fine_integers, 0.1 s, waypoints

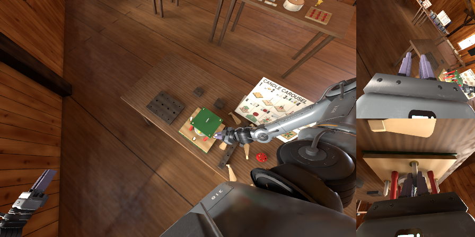R 205 -357 75, 42 25 -87, -52 85 0, 13. L 495 443 309, 73 -61 -31, -44 -76 47, 24. Base. Head -35 69. Camera 206 -32 873, 30 -21 -93, -57 -82 0
20464,-35653,7478,-7141,25439,1832,1290,49549,44259,30931,21018,-1835,12562,2390,0,0,0,-6105,11999

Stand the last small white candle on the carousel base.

20466,-35658,7287,-7142,25437,1829,891,49532,44224,30904,21004,-1822,12611,2390,-1,-1,-3,-6096,11999
